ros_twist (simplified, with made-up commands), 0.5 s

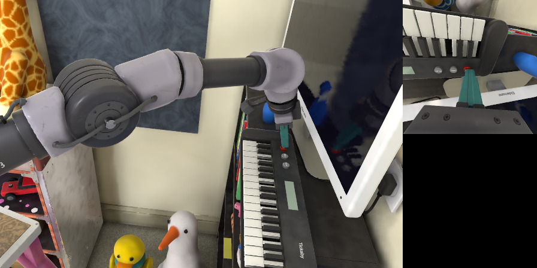R 762 610 56, 22 27 -94, -30 93 20, 0. Camera 765 -138 620, -23 75 -62, 93 35 8

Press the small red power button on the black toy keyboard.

twist: {linear: {x: 0.000, y: 0.000, z: 0.009}, angular: {x: 0.00, y: 0.00, z: 0.00}}
gripper: {position: 0.000}
